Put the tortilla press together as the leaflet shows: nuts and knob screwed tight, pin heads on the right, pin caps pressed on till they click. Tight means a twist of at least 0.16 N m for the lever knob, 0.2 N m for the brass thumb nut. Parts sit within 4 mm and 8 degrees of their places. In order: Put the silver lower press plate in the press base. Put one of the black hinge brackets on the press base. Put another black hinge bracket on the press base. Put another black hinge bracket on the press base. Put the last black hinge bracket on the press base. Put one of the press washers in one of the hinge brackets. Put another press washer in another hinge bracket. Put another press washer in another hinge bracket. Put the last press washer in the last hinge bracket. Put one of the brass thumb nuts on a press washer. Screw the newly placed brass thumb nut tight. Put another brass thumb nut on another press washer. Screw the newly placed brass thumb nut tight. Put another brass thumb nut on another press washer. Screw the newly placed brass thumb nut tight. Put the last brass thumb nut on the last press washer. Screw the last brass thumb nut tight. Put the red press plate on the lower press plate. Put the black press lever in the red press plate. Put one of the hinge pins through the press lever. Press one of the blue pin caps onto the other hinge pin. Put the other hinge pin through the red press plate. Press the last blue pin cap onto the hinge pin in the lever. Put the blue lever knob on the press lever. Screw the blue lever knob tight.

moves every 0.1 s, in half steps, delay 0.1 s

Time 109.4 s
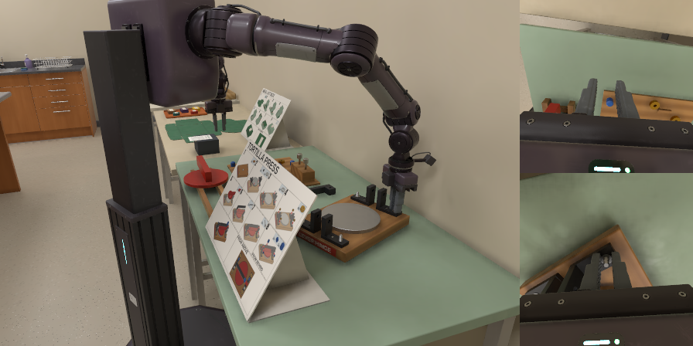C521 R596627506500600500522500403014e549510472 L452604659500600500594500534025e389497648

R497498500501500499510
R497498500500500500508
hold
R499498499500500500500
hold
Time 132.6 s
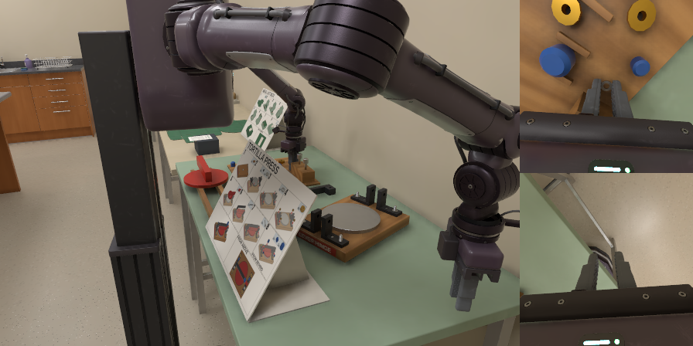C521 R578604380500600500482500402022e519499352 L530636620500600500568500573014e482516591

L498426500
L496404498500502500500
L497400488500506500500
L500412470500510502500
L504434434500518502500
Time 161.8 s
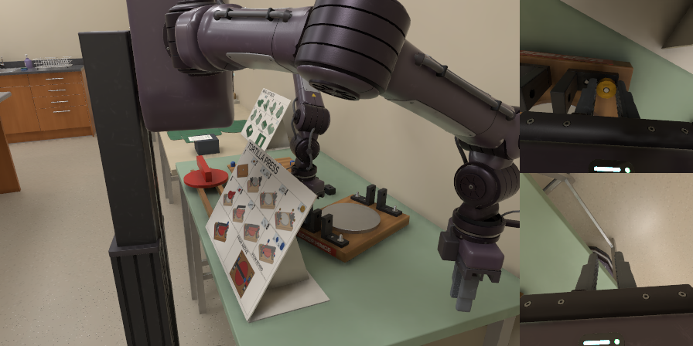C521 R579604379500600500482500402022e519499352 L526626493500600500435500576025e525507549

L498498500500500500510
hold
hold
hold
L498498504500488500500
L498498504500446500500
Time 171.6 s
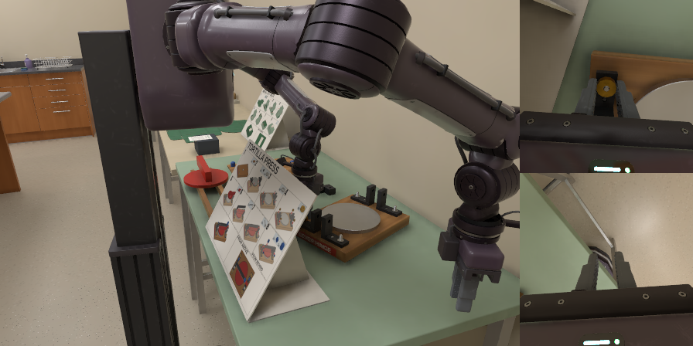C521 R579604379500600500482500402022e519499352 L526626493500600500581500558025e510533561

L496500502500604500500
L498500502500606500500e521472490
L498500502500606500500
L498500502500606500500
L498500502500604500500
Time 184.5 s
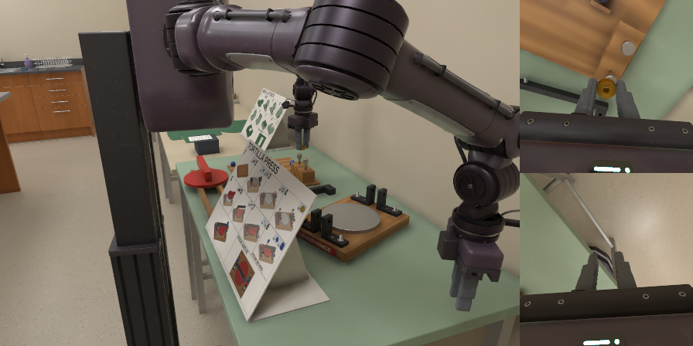C521 R579604380500600500482500402022e519500352 L539605588500600500577500564026e475505595

L553498392500480498500
L547498389500480500500
L542498386500480500500
L536498383498480500500e574512454
L528498382498482500500
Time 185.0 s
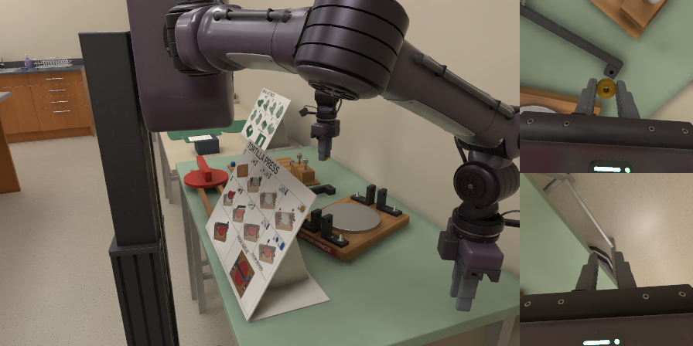C521 R579604380500600500482500402022e519500352 L553605561500600500565500576026e491509589

L522500382500482500500
L514500381500480500500
L510498380500480498500e564506437
L502498381500480500500e562494433
L496496381500480500500e559494426
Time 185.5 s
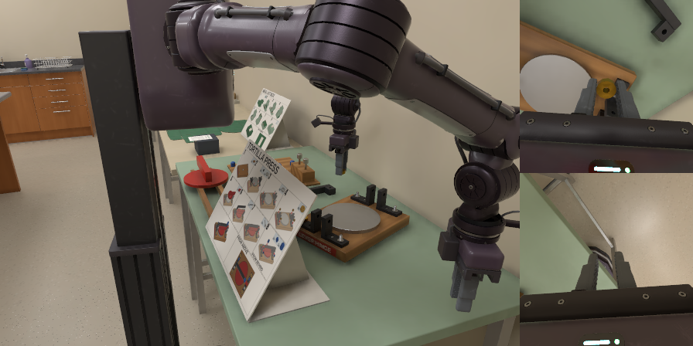C521 R579604379500600500482500402022e519499352 L560606528500600500550500586026e508512574

L488498380498480500500e553496424
L480498381498482500500e548494421
L474498384500482500500e542492418
L467498385500482500500e537504412
L463500385500484500500e527518413
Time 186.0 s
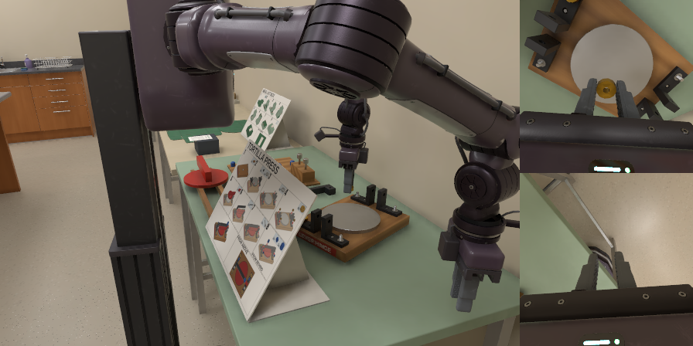C521 R579604379500600500482500402022e519499352 L557606491500600500532500595026e525510549

L463506391498486500500e521524410
L468530410498490498500
L478552435498494498500
L486554466
L493542489
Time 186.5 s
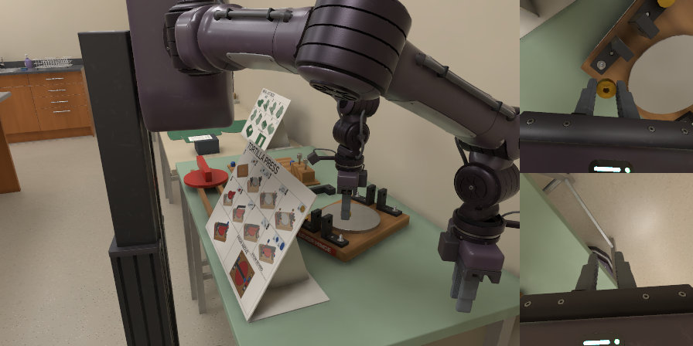C521 R579604379500600500482500402022e519499352 L550614466500600500523500597026e527519531

L498522502500500500500
hold
L496498502
hold
hold
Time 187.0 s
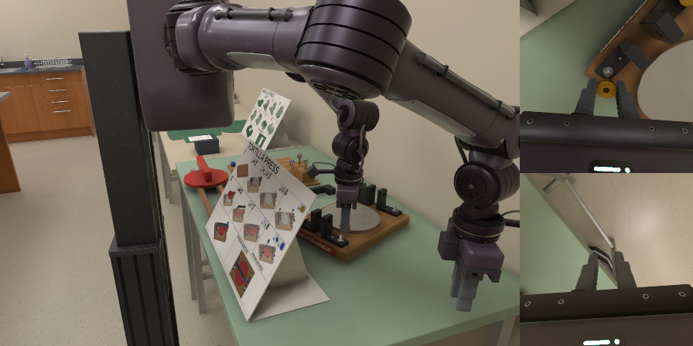C521 R579604379500600500482500402022e519499352 L550618466500600500523500597026e527520530

hold
L498500504
L497500506
hold
hold
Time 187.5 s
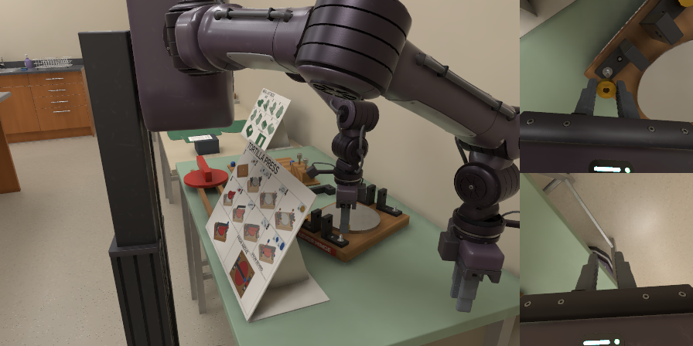C521 R579604379500600500482500402022e519499352 L549618466500600500523500597026e527521530

hold
L496500503
L494502503
L492506503
L489506505
L489506505
L494506503
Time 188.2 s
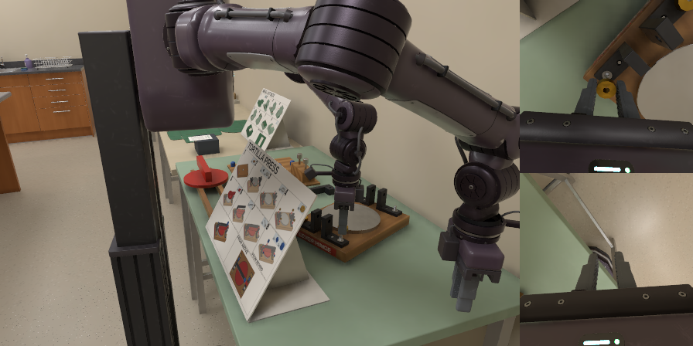C521 R579604379500600500482500402022e519499352 L548620466500600500523500597026e526522531

L496508503
L496508502
L496508502
L498508502
L498510502
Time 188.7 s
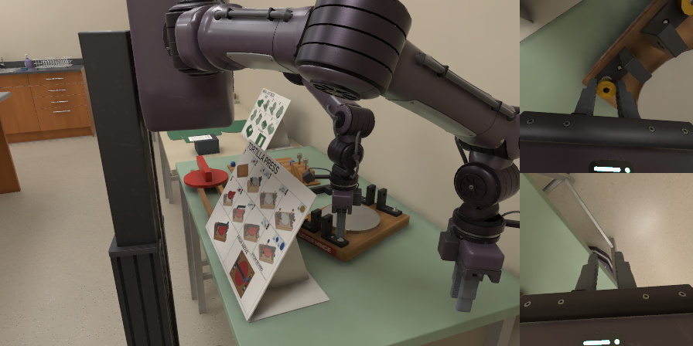C521 R579604379500600500482500402022e519499352 L547622467500600500523500597026e526523531

L496510502
L496510502
L496508502
L496506502
hold
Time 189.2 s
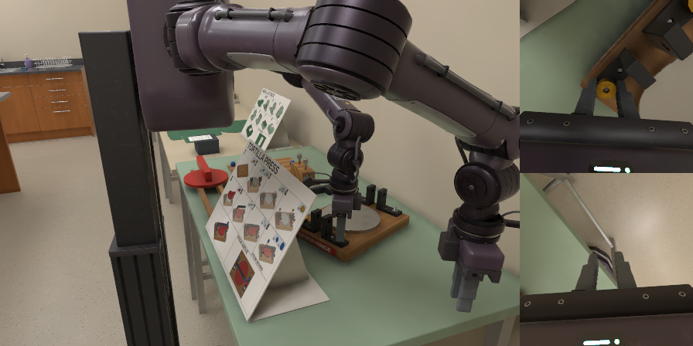C521 R579604379500600500482500402022e519499352 L548625467500600500523500597026e526525530

L496498502
hold
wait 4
L496498502500546500500
L496498503500594500500
L496498503500612500500e512464481
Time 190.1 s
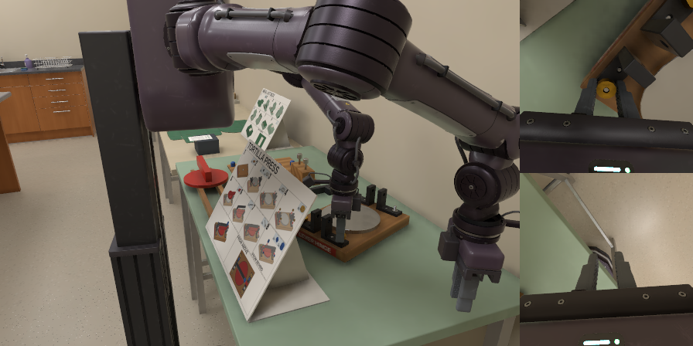C521 R579604379500600500482500402022e519499352 L548625467500600500545500589026e526522529

L498498504500614500500
L498498504500614500500
L498498504500614500500e509462477
L500498504500614500500
L500498504500612500500
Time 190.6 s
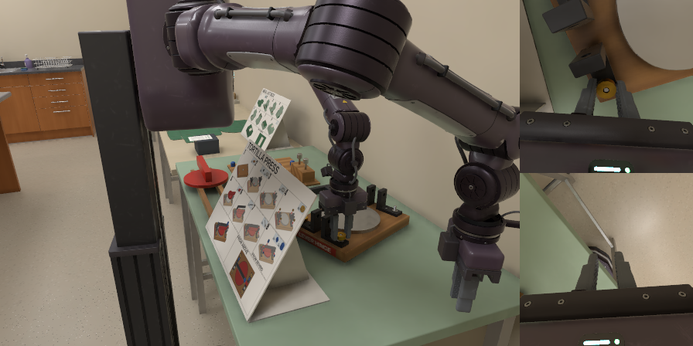C521 R579604379500600500482500402022e519499352 L548625467500600500600500503026e529511524

L500498504500612500500
L502498504500612500500e502490486
L502498502500612498500e501506494
L502498502500612498500e498504498
L502496500500612500500e499502494
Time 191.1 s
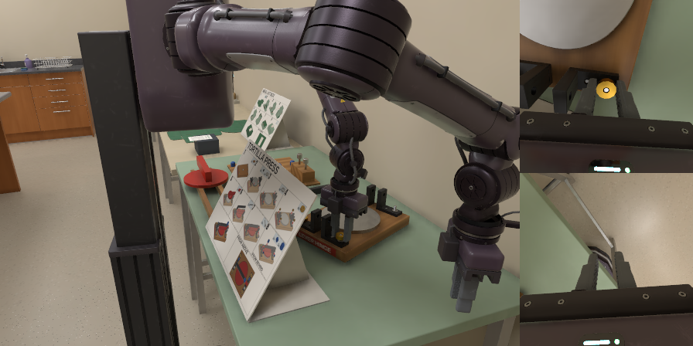C521 R578604379500600500482500402022e519499352 L548625467500600500550500414026e530508522

L502496500500612498500e501502490
L502496500500612498500e498504500
L502496498500612498500e498502496
L500496498500612498500e499498494
L500496498498612500500e501500494
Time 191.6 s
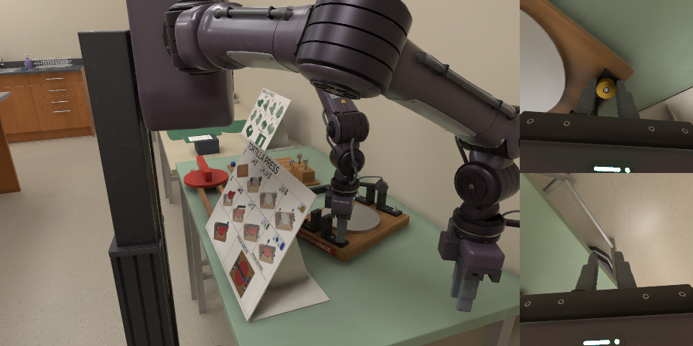C521 R579604379500600500482500402022e519499352 L548625467500600500449500414026e530509521

L500496498498612500500e500502496
L498496498498614498500e500504498
L498496498498614500500e500504496
L496496498498612500500e501502494
L496496498498612500500e501502494
